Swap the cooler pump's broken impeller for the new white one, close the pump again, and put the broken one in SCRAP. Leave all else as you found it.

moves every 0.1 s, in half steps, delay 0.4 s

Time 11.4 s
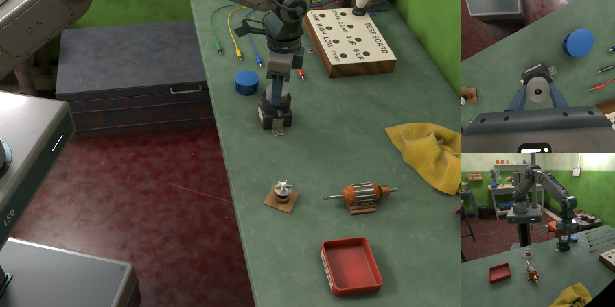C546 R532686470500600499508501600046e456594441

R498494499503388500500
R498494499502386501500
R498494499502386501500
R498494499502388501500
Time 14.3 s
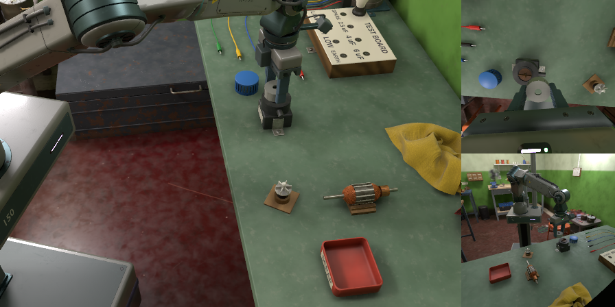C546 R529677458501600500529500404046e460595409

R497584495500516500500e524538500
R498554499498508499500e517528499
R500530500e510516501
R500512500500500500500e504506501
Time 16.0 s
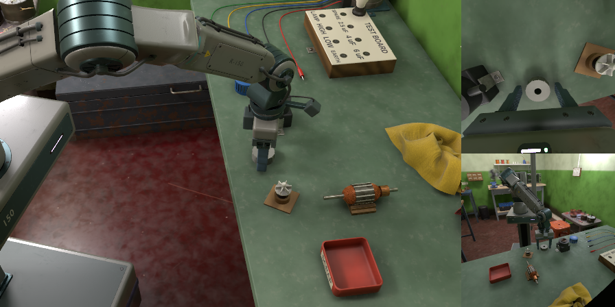C546 R523703440500600500489500401068e460598399

R514404554500518500500
R522434585500522500500
R529470607499522502500
R529496613499520502500
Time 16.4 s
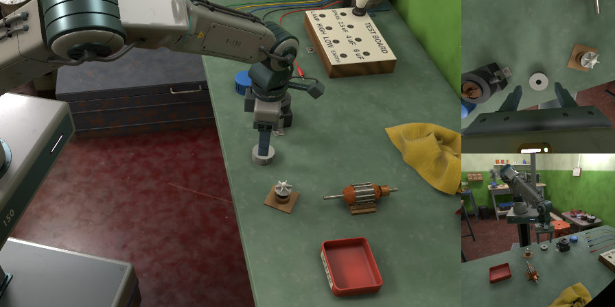C546 R524689441500600500486500401068e457593399

R523514589500514500500
R515522556501508498500
R509516523
R503506508
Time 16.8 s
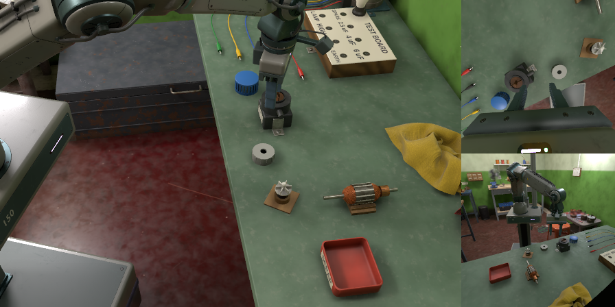C546 R529677460500600500470500404046e457591411

hold
hold
hold
hold
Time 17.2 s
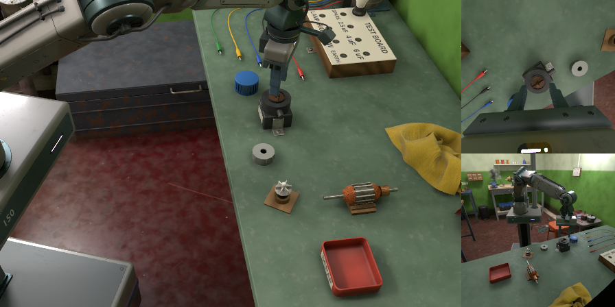C546 R532680470500600500465500406046e462598422

R498516499
R498530499500500500484
R500526500
hold
hold
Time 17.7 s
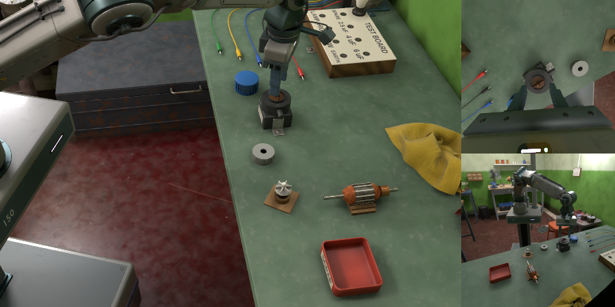C546 R532680470500600500466500406046e462598422

R500500500500500500470
hold
hold
hold
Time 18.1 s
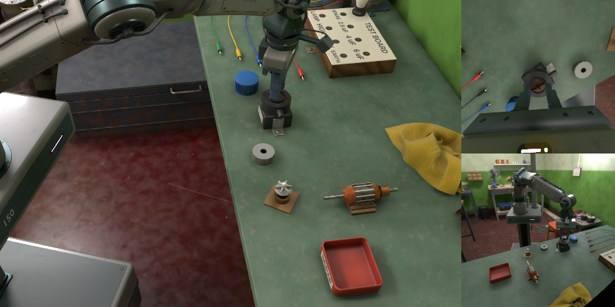C546 R532684470500600500466500406030e463599422

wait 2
R500490500
R500476500
R498460499
R501450493
R510452458500502500500
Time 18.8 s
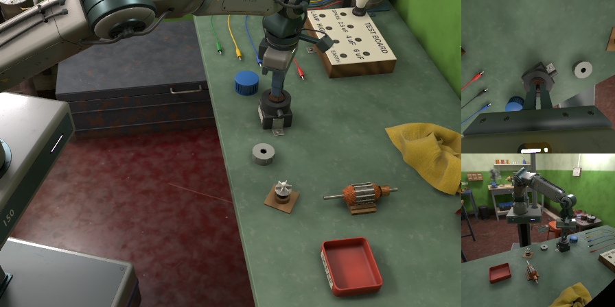C546 R532684470500600500466500406007e463599422

R520464419500504500500
R526480393500510500500
R527494386500514500500
R529500385498516499500
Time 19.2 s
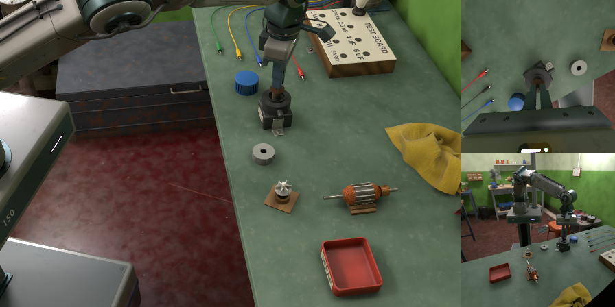C546 R532677470501600500466500406007e461597421

R530500383498516496500
R531500382498516496500
R530500383500516497500
R530500383500516497500e501520448
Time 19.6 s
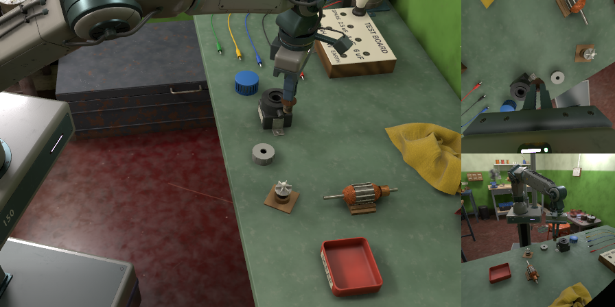C546 R537672450501600500459500409007e459594411

R530500383500518497500
R530500383500518497500
R529502385500518497500
R529506385500516497500
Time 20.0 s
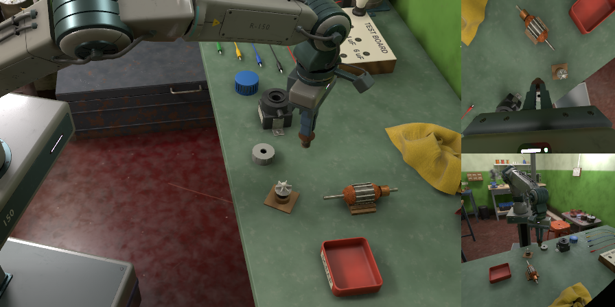C546 R543672425503600499449501414007e459595401

R529514385500516497500
R528530392500514497500
R524542405500510497500
R515550437
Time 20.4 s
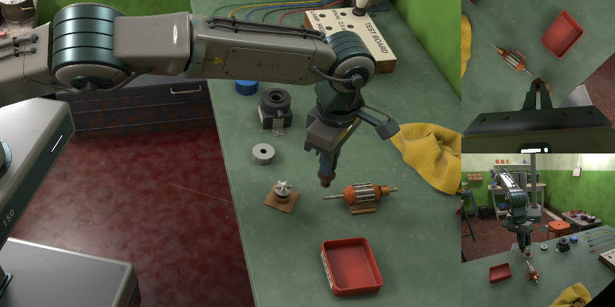C546 R549672400504600499438502421007e460601391

R509546468498502499500
R504526490
hold
hold
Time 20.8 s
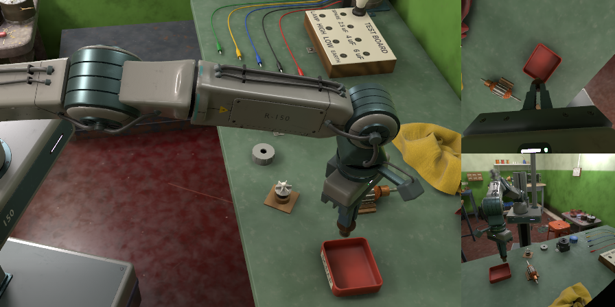C546 R555678377506600499431503428007e464614386

hold
R497526500
R494548500
R493548499
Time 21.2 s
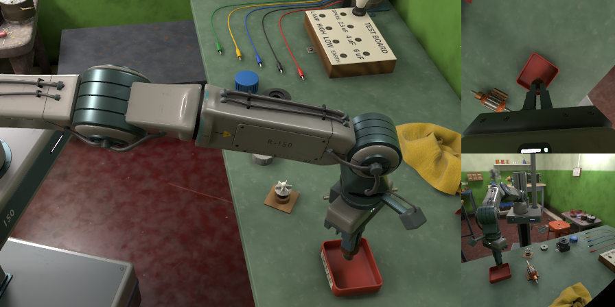C546 R556684373506600498430503428007e465619385

R496530499
R497514500
hold
hold
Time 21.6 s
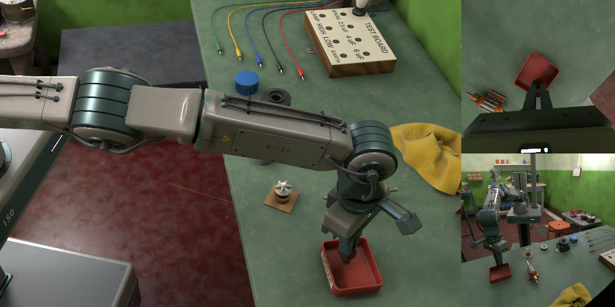C546 R555689373506600498430503428007e465619384

R500502500502500501522
hold
hold
hold
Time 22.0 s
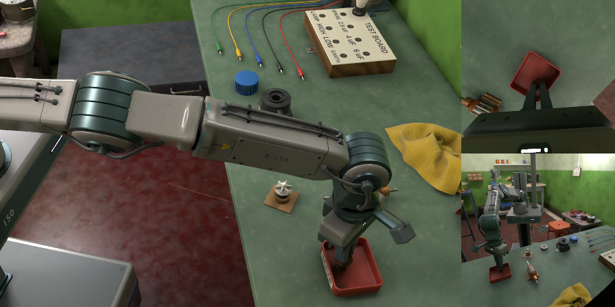C546 R555693373507600498430503428007e464620383

R497484503
R496460507
R484450531500496500500
R461460569499490502500
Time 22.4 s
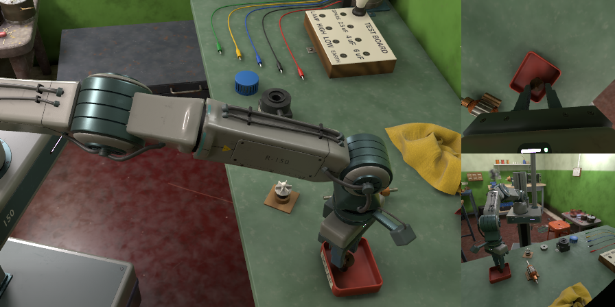C546 R555694373506600499430503428029e465620383

R443476596499484504516
R435488608500482506500
R437500609502482507500e476446516
R437506607502482507500
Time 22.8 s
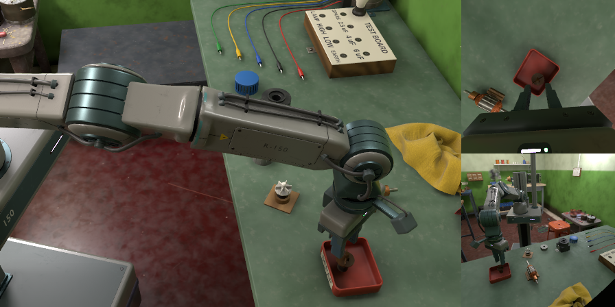C546 R553687375506600499431503428029e463615383

R448516587500486506500
R466528558502492504500
R484530531
R494516510
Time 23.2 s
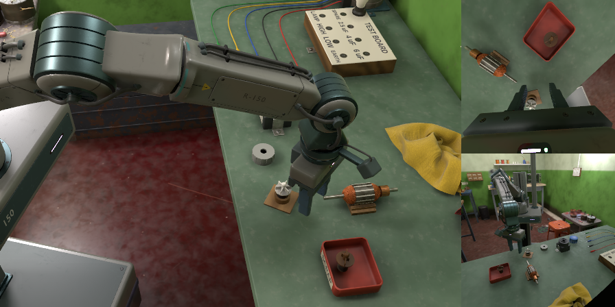C546 R541684397503600499440501420045e456598386

R497504503
hold
hold
R497506500500500500472
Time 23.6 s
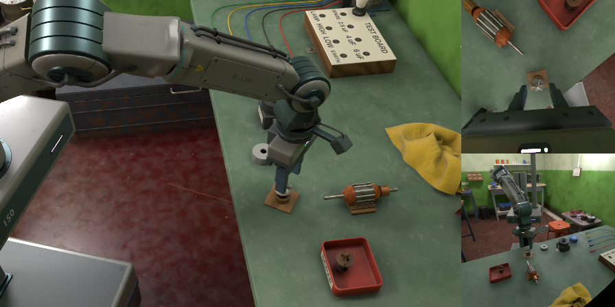C546 R533689411500600500446500416045e455595389

R495512503
R495516503
R499518502
R500514500
R500508500
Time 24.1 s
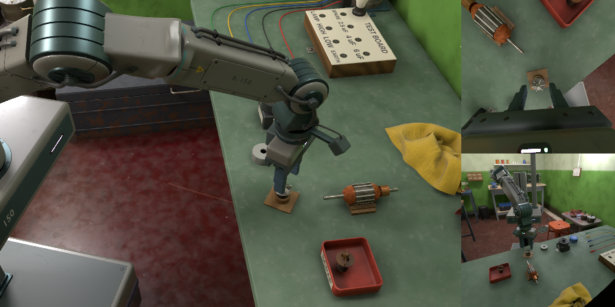C546 R532690411500600500446500416034e455595389

hold
hold
R500502500500500500482
hold
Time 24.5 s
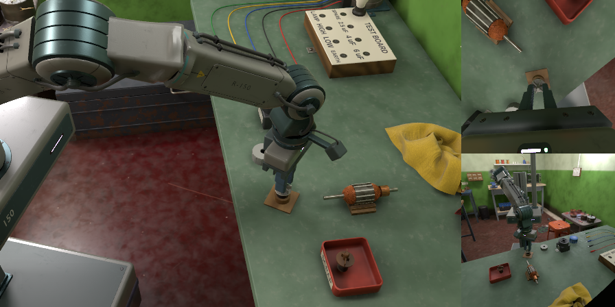C546 R532694412500600500446500416017e456596389

hold
hold
hold
hold
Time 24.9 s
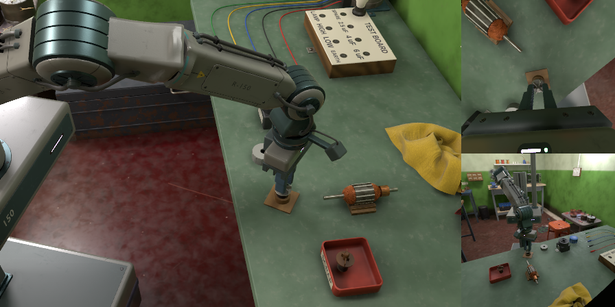C546 R532694411500600500446500416010e456596389

R500484500
R499460502
R499424510500498500500
R499404526500494500500
R500412561500490500500
R500438595500488500500
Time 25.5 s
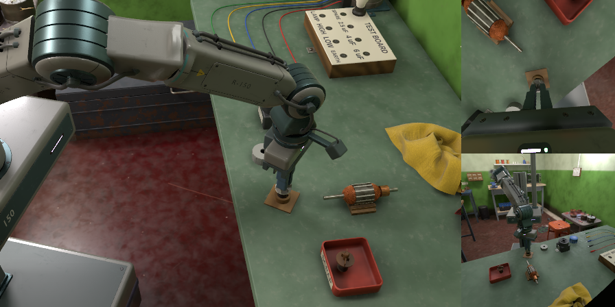C546 R532692412500600500446500416007e455596389

R500468619499486502500
R499488626500486500500
R501500628500486500500
R501502628500488500500
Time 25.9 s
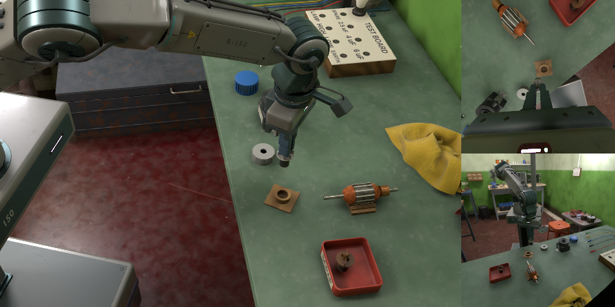C546 R531674420500600500450500413007e452589393

R499504626500488500500
R498508618501490498500
R499522584501494498500
R501532548500496500500
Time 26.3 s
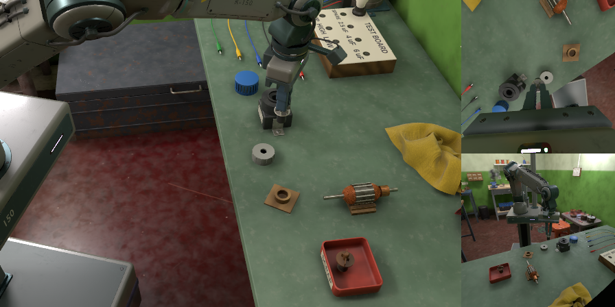C546 R532671447500600500459500409007e456590406

R500524518
R500508506
hold
hold
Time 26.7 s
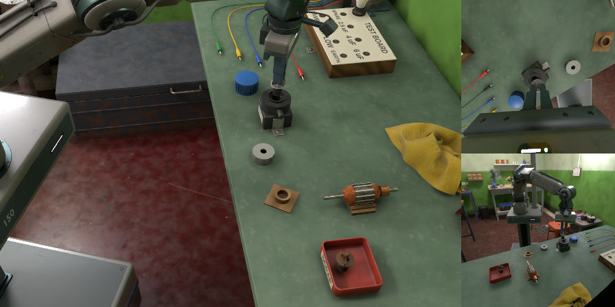C546 R532675469500600500465500406007e460595420

hold
hold
R498502499
R500508500
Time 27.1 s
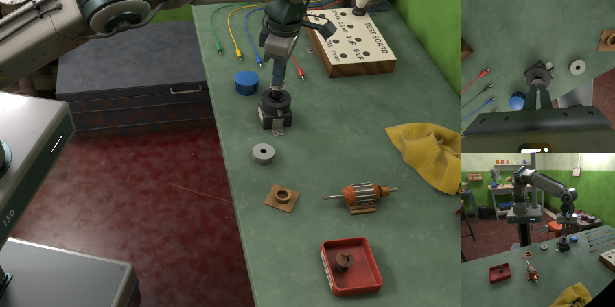C546 R532677470500600500466500406007e461597422

R500512500
R500516500
R500522500
R500530500
R500528500
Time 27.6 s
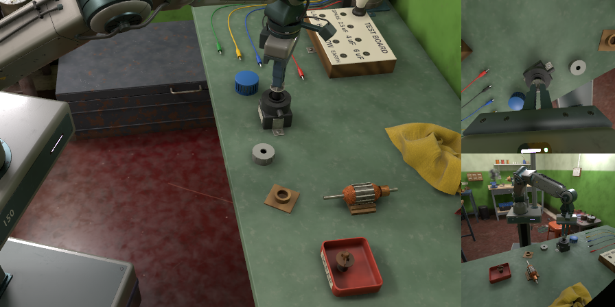C546 R532678470500600500466500406007e462597422

R500518500
R498508499
hold
hold
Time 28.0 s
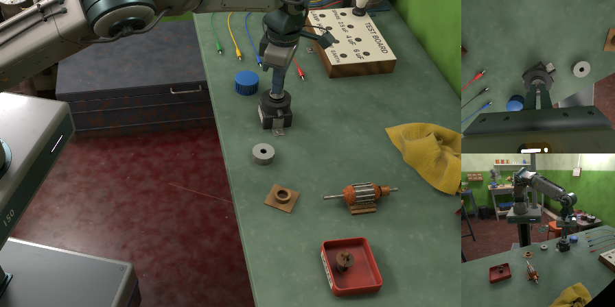C546 R532683470500600500466500406007e463599422

hold
R500502500500500500522
hold
hold
hold
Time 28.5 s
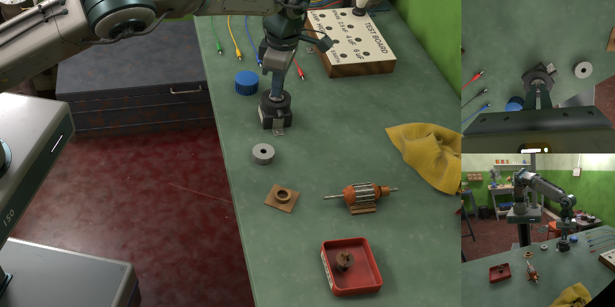C546 R532685470500600500466500406007e463600422

R500490494
R496470486
R489462461500496500538e485472463
R479472424500488500500
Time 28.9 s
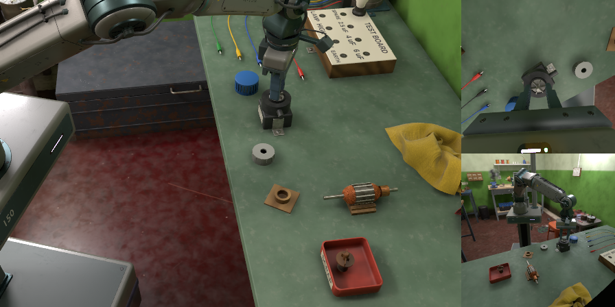C546 R532685470500600500466500406030e463600422

R474490395500482500500
R469502389500478500500
R472530404500478500500
R482568432500480500500
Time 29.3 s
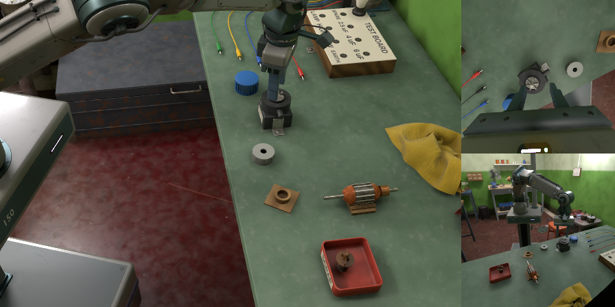C546 R530679465500600500468500405062e461596419

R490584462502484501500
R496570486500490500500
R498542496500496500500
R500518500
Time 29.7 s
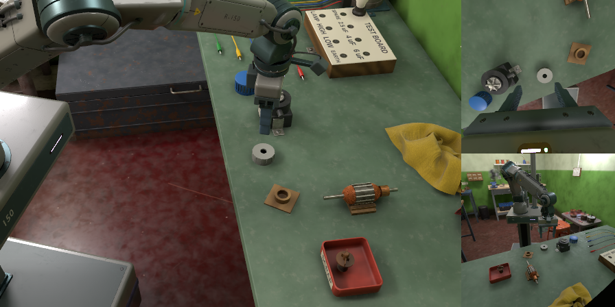C546 R524683443501600500483500401067e455589402

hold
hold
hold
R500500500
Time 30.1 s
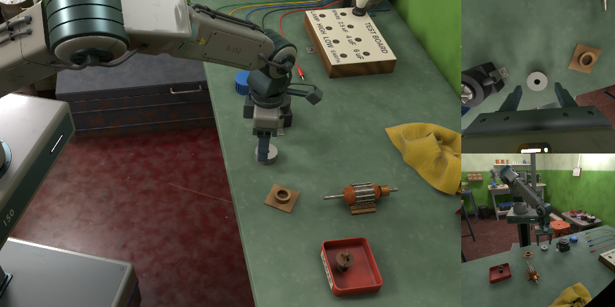C546 R523696440500600500489500401067e458595399

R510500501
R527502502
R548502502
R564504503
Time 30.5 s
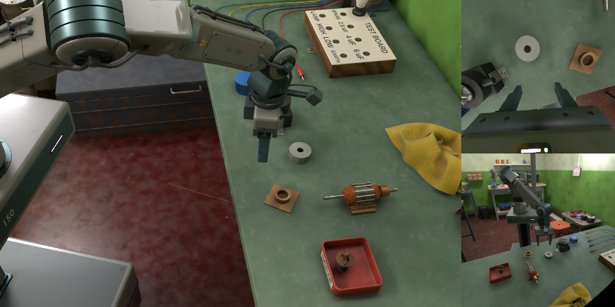C546 R523696440500600500489500401067e458595399

R565504504
R553502503
R534500500
R514500499
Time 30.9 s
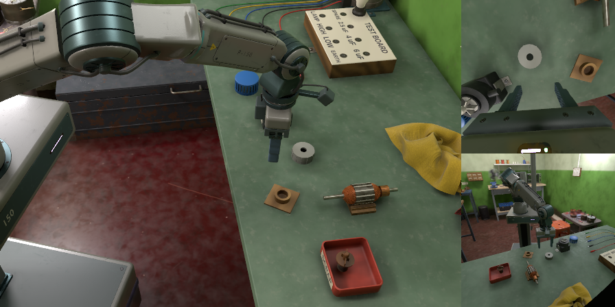C546 R531696440500600500489500401067e461599400

hold
hold
hold
R517504502
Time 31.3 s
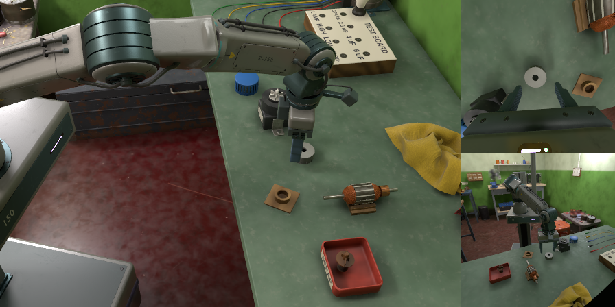C546 R541697441500600500489500401067e466608405

R531512503
R524528503
R508536499
R501526498
